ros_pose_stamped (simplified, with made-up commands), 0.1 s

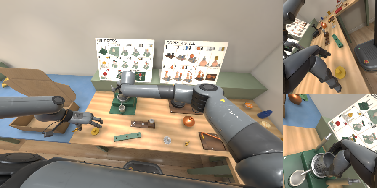R 571 199 128, 0 0 -100, 79 62 0, 53, tips 16 12 123, 27 82 125, 6 81 124, -14 43 56. L 310 337 86, 0 -1 -100, -35 94 -1, 96, tips 17 13 122, 29 -103 125, 6 -107 125, -13 -40 67. Base. Camera 127 9 645, 65 7 -76, 12 -99 0
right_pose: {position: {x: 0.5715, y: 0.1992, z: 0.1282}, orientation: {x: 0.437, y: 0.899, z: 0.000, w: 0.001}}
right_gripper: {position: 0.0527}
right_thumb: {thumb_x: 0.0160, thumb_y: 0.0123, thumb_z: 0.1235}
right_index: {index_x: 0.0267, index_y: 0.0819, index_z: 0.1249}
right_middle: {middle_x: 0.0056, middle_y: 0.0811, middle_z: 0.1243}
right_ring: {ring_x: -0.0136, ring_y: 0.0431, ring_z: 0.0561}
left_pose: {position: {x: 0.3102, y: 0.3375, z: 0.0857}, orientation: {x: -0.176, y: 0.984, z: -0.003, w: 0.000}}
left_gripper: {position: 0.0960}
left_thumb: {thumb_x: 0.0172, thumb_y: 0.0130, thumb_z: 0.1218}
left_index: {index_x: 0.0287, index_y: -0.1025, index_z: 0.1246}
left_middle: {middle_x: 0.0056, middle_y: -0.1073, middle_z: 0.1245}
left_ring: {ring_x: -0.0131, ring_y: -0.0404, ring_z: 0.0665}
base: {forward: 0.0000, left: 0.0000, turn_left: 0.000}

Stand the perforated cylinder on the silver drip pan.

right_pose: {position: {x: 0.5714, y: 0.1994, z: 0.1266}, orientation: {x: 0.437, y: 0.899, z: 0.000, w: 0.001}}
right_gripper: {position: 0.0376}
right_thumb: {thumb_x: 0.0168, thumb_y: 0.0213, thumb_z: 0.1235}
right_index: {index_x: 0.0267, index_y: 0.0788, index_z: 0.1249}
right_middle: {middle_x: 0.0056, middle_y: 0.0749, middle_z: 0.1232}
right_ring: {ring_x: -0.0135, ring_y: 0.0431, ring_z: 0.0560}
left_pose: {position: {x: 0.3101, y: 0.3375, z: 0.0858}, orientation: {x: -0.176, y: 0.984, z: -0.003, w: 0.001}}
left_thumb: {thumb_x: 0.0169, thumb_y: 0.0124, thumb_z: 0.1224}
left_index: {index_x: 0.0291, index_y: -0.1060, index_z: 0.1235}
left_ring: {ring_x: -0.0133, ring_y: -0.0404, ring_z: 0.0666}
